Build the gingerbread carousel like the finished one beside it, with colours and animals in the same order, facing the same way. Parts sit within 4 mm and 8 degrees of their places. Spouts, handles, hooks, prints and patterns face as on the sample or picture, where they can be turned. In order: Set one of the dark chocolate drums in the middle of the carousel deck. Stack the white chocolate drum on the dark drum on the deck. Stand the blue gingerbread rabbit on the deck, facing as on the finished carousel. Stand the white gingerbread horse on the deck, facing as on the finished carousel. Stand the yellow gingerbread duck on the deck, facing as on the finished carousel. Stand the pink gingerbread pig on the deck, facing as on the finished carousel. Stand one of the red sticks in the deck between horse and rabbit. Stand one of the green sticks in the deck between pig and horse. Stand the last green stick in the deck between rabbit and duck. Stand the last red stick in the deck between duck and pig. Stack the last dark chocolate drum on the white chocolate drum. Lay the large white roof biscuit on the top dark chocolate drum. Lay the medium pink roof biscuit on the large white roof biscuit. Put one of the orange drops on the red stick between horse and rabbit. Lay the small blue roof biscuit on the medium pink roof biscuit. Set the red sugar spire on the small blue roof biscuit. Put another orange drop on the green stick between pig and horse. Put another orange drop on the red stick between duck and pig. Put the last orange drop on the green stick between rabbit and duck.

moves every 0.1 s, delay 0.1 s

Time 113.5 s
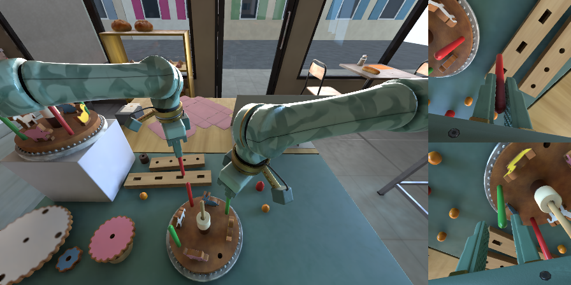C542 R514591304488599511429500429028e591528295 L475584331501600502461499592011e410525297 E500541

R520488531501507501500 L537490468502508497500
R524496539501507502503 L536490464501508498500
R526499542502507502500 L533492461500509498500
R527500543503507501503 L530494458500509499500
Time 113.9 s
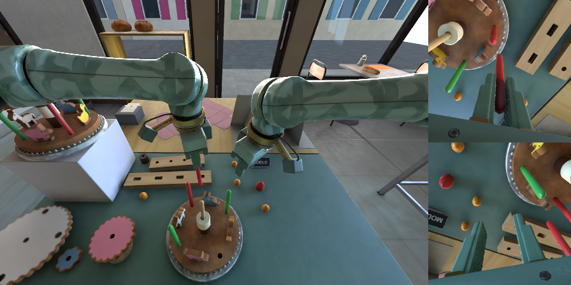C542 R523586318487598514422499437034e599527291 L491580316504600504473497596011e417521299 E500541

R526502542503507501500 L526496455500509500500
R524505540502507501503 L522499452499509500500
R522514536502507501500 L517502450498508501500
R520524532503507501503 L512505451498508502500
